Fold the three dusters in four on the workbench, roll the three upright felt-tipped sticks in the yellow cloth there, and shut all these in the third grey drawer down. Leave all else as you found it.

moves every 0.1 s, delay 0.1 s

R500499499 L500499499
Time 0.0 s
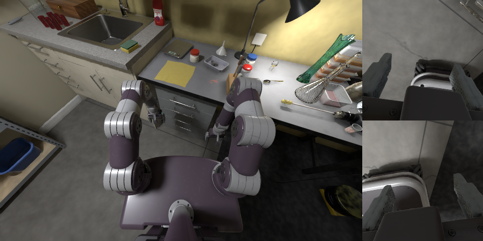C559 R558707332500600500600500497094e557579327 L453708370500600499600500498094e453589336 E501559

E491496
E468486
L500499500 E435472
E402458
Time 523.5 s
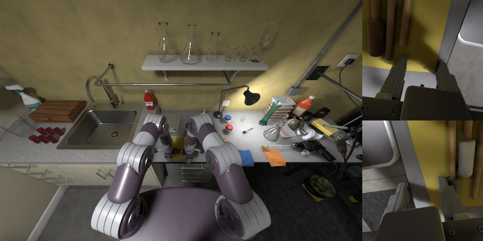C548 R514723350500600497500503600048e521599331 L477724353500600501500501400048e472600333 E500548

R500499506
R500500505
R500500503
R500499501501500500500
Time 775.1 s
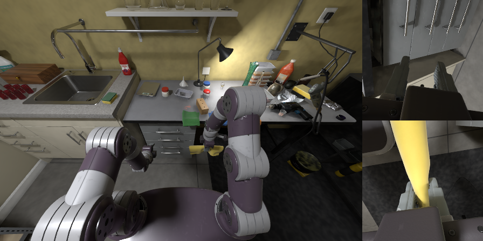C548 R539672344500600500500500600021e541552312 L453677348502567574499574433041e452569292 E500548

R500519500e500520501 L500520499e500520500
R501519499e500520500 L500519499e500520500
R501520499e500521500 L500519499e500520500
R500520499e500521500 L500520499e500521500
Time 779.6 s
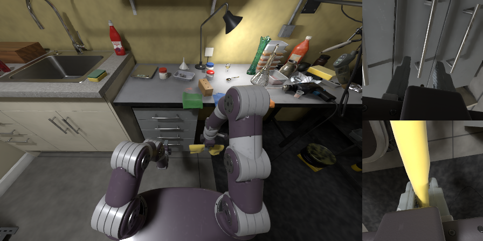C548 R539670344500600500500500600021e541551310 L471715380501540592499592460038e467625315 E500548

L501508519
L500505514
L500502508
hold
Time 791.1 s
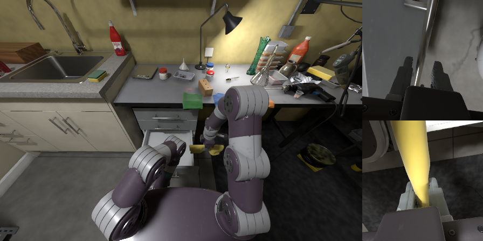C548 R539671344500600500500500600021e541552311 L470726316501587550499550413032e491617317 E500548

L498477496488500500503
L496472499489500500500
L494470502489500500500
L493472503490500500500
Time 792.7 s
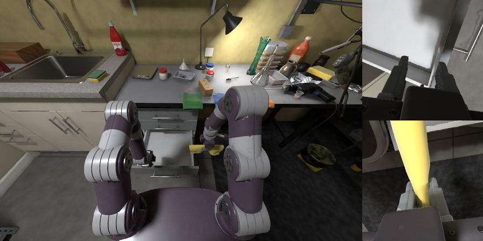C548 R539671344500600500500500600021e541552311 L449696337501593537499537407045e448573323 E500548

L479498523509499501503
L479498522510499501500
L479498522510500500500
L479498522509500500500
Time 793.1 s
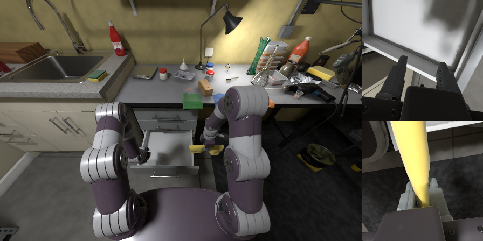C548 R539671344500600500500500600021e541552311 L440696347501587549499549413048e438576323 E500548

L479498521509500500500
L481499518509500500500
L484498515507500500503
L488498511505499501500
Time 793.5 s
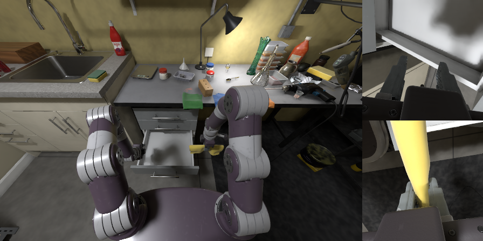C548 R539671344500600500500500600021e541552311 L431696357501580560499560420048e429580323 E500548

L493498507504499501500
L497499502
hold
hold
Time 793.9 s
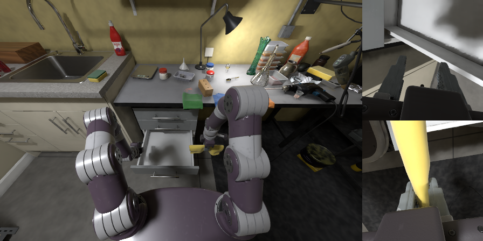C548 R539671344500600500500500600021e541552311 L427695360500576564499564424051e427582322 E500548

hold
hold
hold
hold
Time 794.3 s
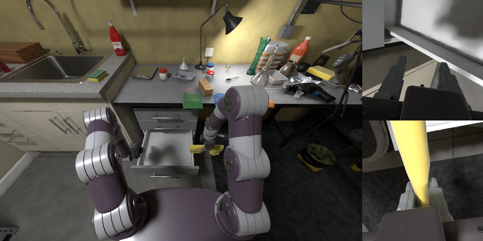C548 R539671344500600500500500600021e541552311 L427695360500576564499564424051e427582322 E500548

hold
R494501501502500500500
R486503504503500500500
R478505507505500500500
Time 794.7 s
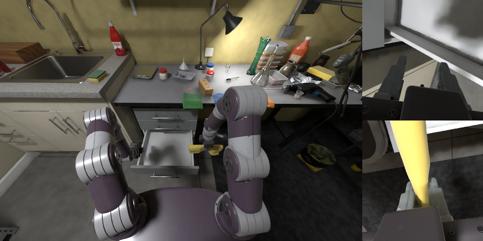C548 R537671345501600502500498600021e540552311 L427695360500576564499564424051e427582322 E500548

R472507509507500501500
R468510511509501501500
R467512512509501500500
R466513514509500500500
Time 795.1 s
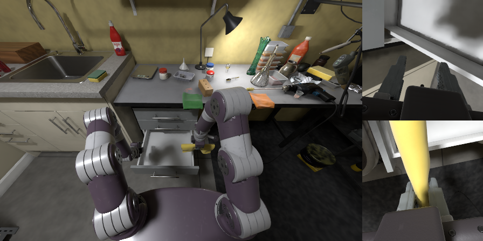C548 R525675349501599513501487599021e533555313 L427695360500576564499564424051e427582322 E500548

R466514515510500501500
R466514515511500501500
R467513515511500501500
R467514516512500501500
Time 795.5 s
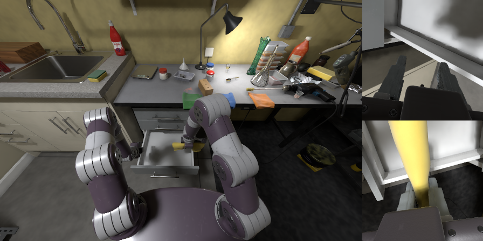C548 R510682356501596526500474596021e522562314 L427695360500576564499564424051e427582322 E500548

R466517518512500501500
R467518519513500501500
R470519520513500501500
R476521520513500501500
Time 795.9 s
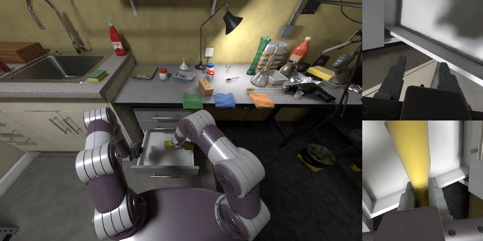C548 R496690364501590543501457590021e514576311 L427695360500576564499564424051e427582322 E500548

R482523520513500501500
R488526519512500501500
R492529518511499501500
R495529517509499501500
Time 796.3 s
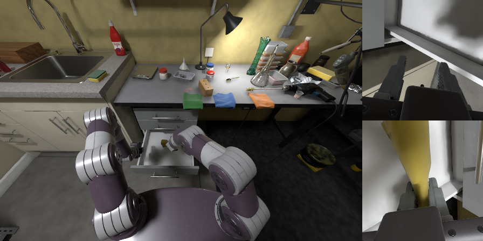C548 R489702373501582557501443582021e510594309 L427695360500576564499564424051e427582322 E500548

R497528515508500500500
R499523512507500500500e502538498 Le500500501
R500517509506500501500
R501509505
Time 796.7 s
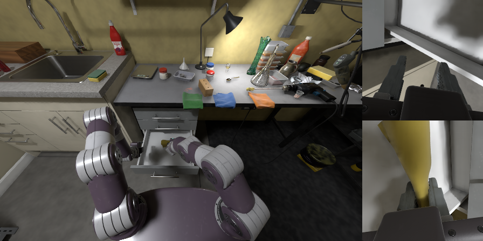C548 R487713379501576566501434576021e509610309 L428695360500577564499564423051e427581322 E500548

R501502502
hold
hold
hold
hold
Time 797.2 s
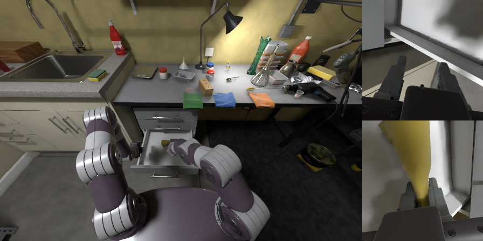C548 R487714380501574567501433574021e510615309 L427694360500576564499564424051e427581323 E500548

hold
R500499499
hold
hold
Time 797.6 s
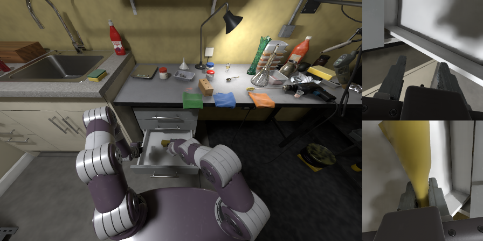C548 R487714380501574567501433574021e510615309 L427694360500576564499564424051e427581323 E500548

hold
hold
hold
hold
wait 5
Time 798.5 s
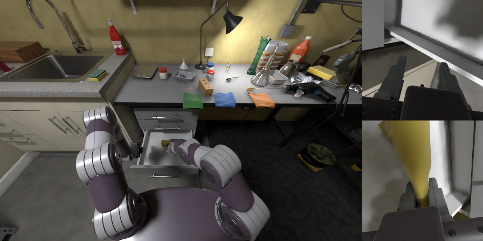C548 R487714380501574567501433574021e510615309 L427694360500576564499564424051e427581323 E500548

hold
hold
hold
hold
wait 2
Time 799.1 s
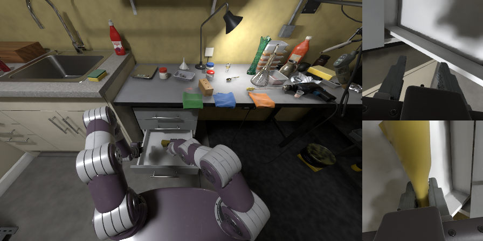C548 R487714380501574567501433574021e510615309 L427694360500576564499564424051e427581323 E500548

hold
hold
hold
hold
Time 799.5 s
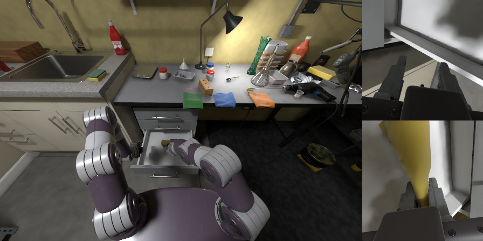C548 R487714380501574567501433574021e510615309 L427694360500576564499564424051e427581323 E500548

hold
hold
R501502500 L501499500500500500540
R501507500 L501499500500500500540
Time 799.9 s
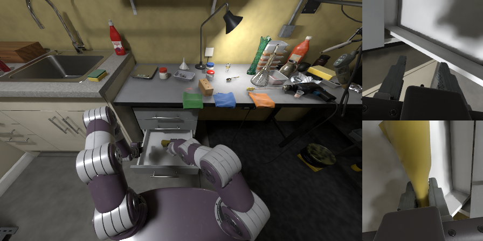C548 R487714380501574567501433574021e510615309 L427694360500576564499564424056e427581323 E500548

R501511499 L500499500500500500523
R500513498 L500499499
R500513498
R501513498
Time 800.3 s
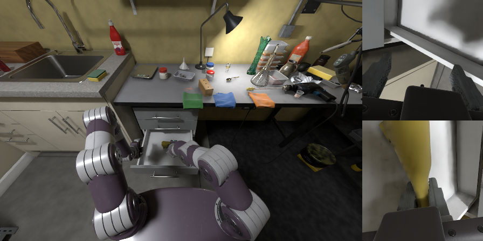C548 R487720380501574567501433574021e509619309 L427695360500577564500564423094e427581323 E500548

R500511496
R500509492499499500500
R500507487498499500500
R501505483497500500500
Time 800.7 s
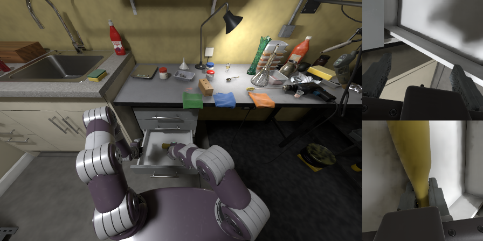C548 R487725378500575566501434575021e509624308 L427695360500577564499564423094e427581323 E500548

R501504483496500500500
R500504485495500500500
R500502489495500500500
R500501492496500500500
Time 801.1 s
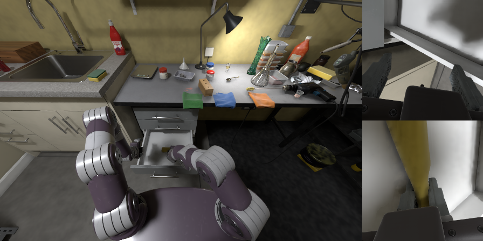C548 R487727371501579561501439579021e508622307 L427695360500577564499564423094e427581323 E500548

R501500496
hold
R501499499
hold
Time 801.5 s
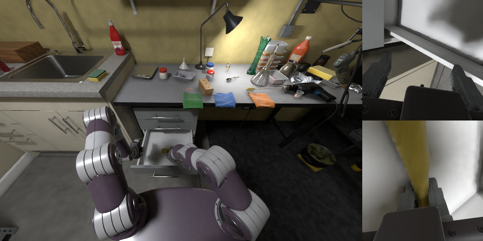C548 R487727370501581559500441581021e508621307 L427695360500577564499564423094e427581323 E500548

hold
hold
L501499500
hold
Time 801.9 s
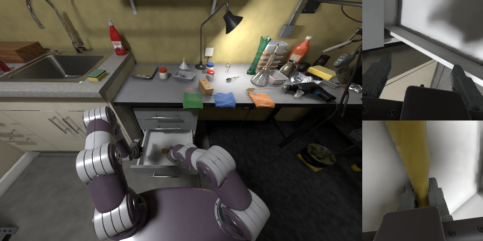C548 R487727369501581559500441581021e508621307 L427695360500577564499564423094e427581323 E500548

L501498500
hold
hold
hold
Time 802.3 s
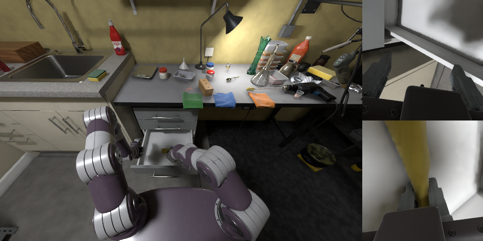C548 R487727369501581559500441581021e508621307 L428694360500577564499564423094e427581323 E500548

hold
hold
hold
hold
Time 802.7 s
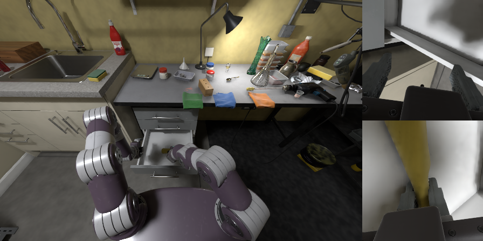C548 R487727369501581559500441581021e508621307 L428694360500577564499564423094e427581323 E500548

hold
hold
hold
hold
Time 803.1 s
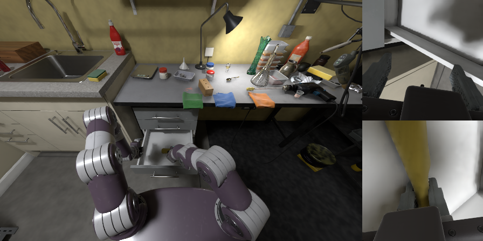C548 R487727369501581559500441581021e508621307 L428694360500577564499564423094e427581323 E500548

hold
hold
hold
hold
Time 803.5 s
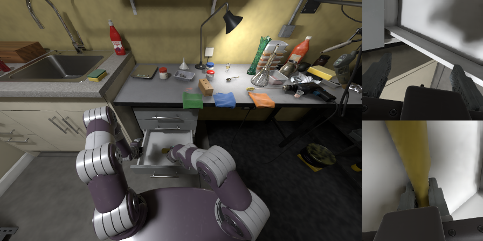C548 R487727369501581559500441581021e508621307 L428694360500577564499564423094e427581323 E500548

hold
hold
hold
hold
hold
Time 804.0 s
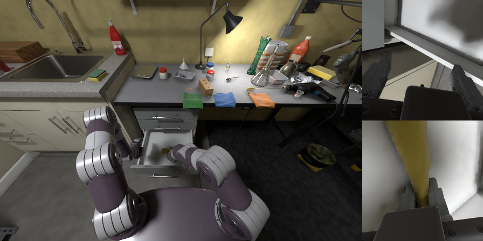C548 R487727369501581559500441581021e508621307 L428694360500577564499564423094e427581323 E500548

hold
hold
hold
hold
hold
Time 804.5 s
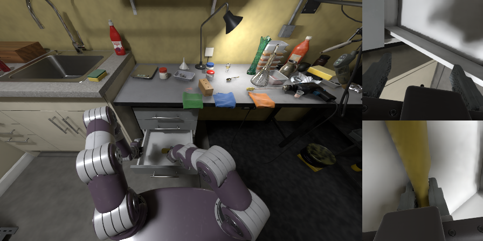C548 R487727369501581559500441581021e508621307 L428694360500577564499564423094e427581323 E500548

hold
hold
hold
hold
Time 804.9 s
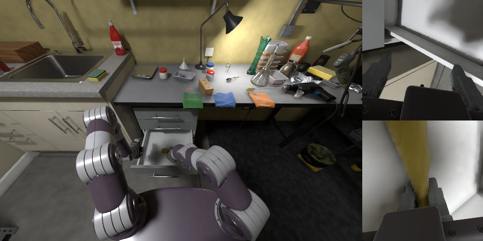C548 R487727369501581559500441581021e508621307 L428694360500577564499564423094e427581323 E500548

hold
hold
hold
hold
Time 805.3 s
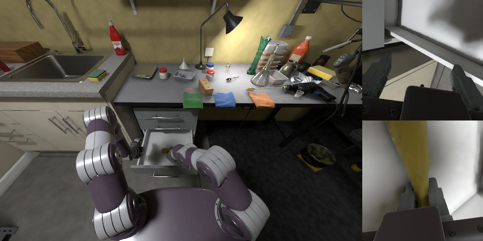C548 R487727369501581559500441581021e508621307 L428694360500577564499564423094e427581323 E500548

hold
hold
hold
hold
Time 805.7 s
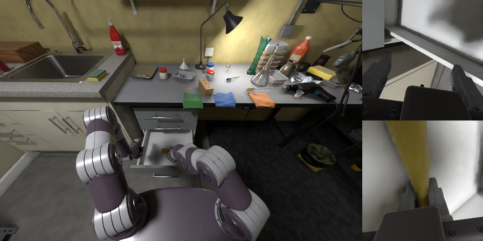C548 R487727369501581559500441581021e508621307 L428694360500577564499564423094e427581323 E500548

hold
hold
hold
hold
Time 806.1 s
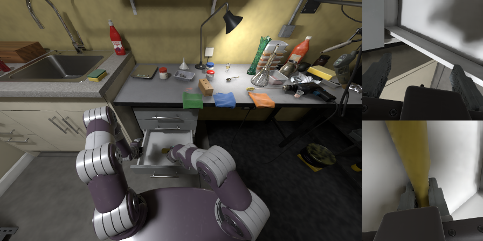C548 R487727369501581559500441581021e508621307 L428694360500577564499564423094e427581323 E500548

hold
hold
hold
hold
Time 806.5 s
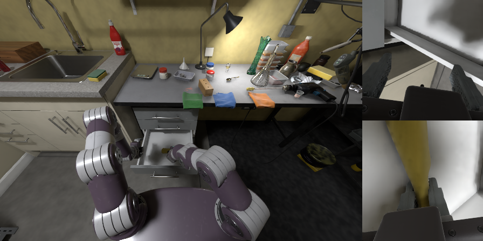C548 R487727369501581559500441581021e508621307 L428694360500577564499564423094e427581323 E500548

hold
R500499498498500500500
R500500495495500500500
R501502492492500500500
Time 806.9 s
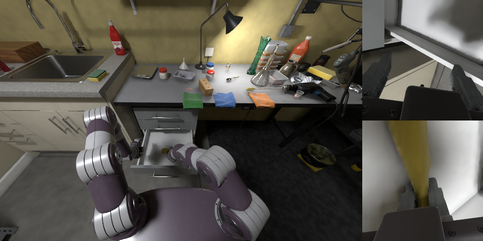C548 R487727369501582557500443582021e508621307 L428694360500577564499564423094e427581323 E500548

R501502491491500500500
R501502489489500500500
R501503488487500500500
R500503488487500500500
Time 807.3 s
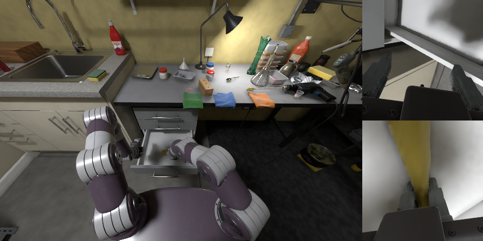C548 R487729365501590544501456590021e506616312 L428694360500577564499564423094e427581323 E500548

R500503487487500500500
R501502487486500500500
R502504486486500500500
R503505485487500500500
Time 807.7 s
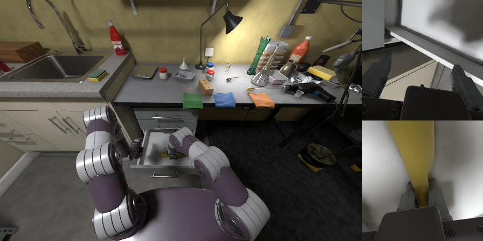C548 R487730360500597526501474597021e502611321 L428694360500577564499564423094e427581323 E500548

R503505484488500500500
R502504483488500500500
R501505483488500500500
R500504485490500500500
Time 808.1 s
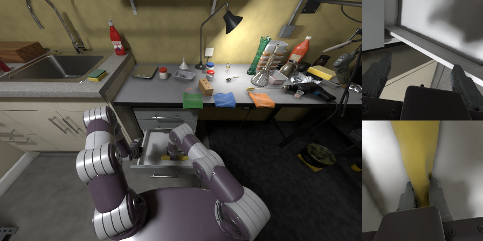C548 R487731354500600509501491600022e502610325 L428694360500577564499564423094e427581323 E500548

R501504488493500500500
R501504492495500500500
R501503496497500500507
hold
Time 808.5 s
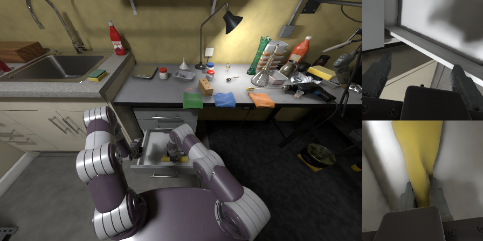C548 R487731351500600501501499600022e502611326 L428694360500577564499564423094e427581323 E500548

hold
hold
hold
R501501498500500500514 L501499499500500500460
R501498498 L501499499500500500460
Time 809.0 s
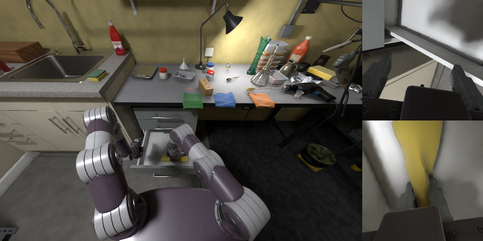C548 R487731351500600501501499600035e502611326 L428694360500577564499564423094e427581323 E500548

R501497499 L501499500500500500460
R500497500499500500510 L500499500500500500473
R500497500
R501497500500500500508
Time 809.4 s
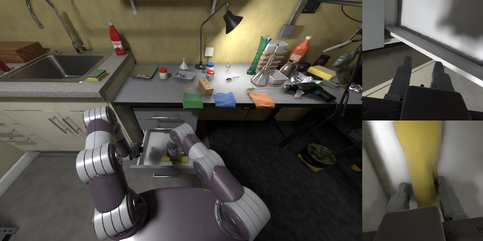C548 R487731351500600500501500600046e502610326 L428694360501577564500564423035e427581323 E500548

R501497500
R500497499
R500493499
R501488500
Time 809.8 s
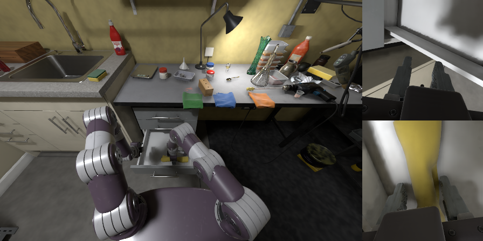C548 R487729351500600500501500600054e502609326 L428695360501577564500564423035e427581323 E500548

R501481500
R501474500
R500468501
R500466502
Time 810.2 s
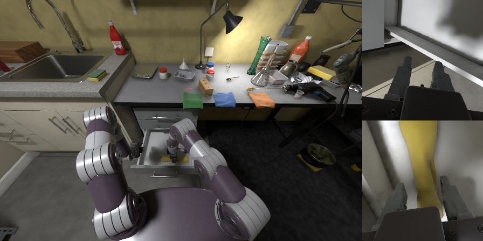C548 R487720351500600500501500600054e503601325 L428695360501577564500564423035e427581323 E500548

R501468503
R501474502
R500485501
R500495500
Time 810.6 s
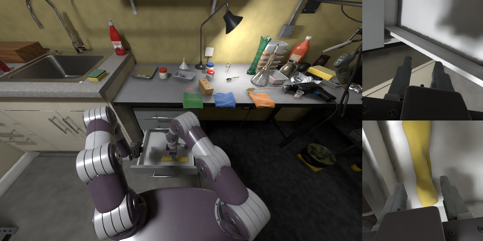C548 R487708352500600500501500600054e505590323 L428695360501577564500564423035e427581323 E500548

hold
hold
R502495500500496500500
R504490500500491500500
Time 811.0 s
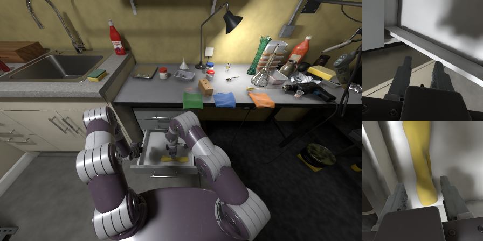C548 R487707352500600500500500600054e505589323 L428695360501577564500564423035e427581323 E500548

R507486500500487500500
R509482501501484500500
R513479501501483500500
R517477502501484501500
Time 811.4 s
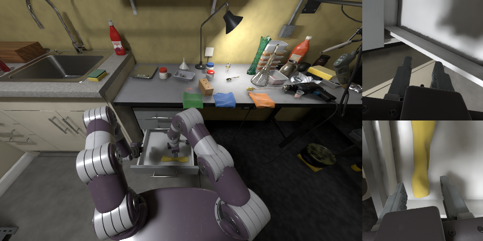C548 R490701353500600501479499598054e507584322 L428695360501577564500564423035e427581323 E500548

R520477503502487501500
R521477503502490500500
R523477503502494500500
R525477503502498501500
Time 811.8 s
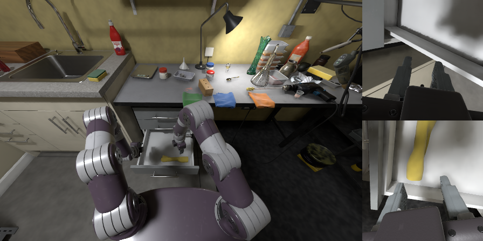C548 R499691354498600504462496592054e514574321 L428695360501577564500564423035e427581323 E500548

R527477504503502501500
R529477505505505501500
R533478506507509502500
R537478507509511503500
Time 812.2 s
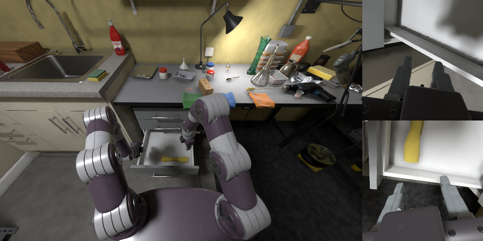C548 R511681356496599510466489593054e523564318 L428695360501577564500564423035e427581323 E500548

R539478508511511503500
R540478508513511503500
R540479508513512503500
R541480509514512502500
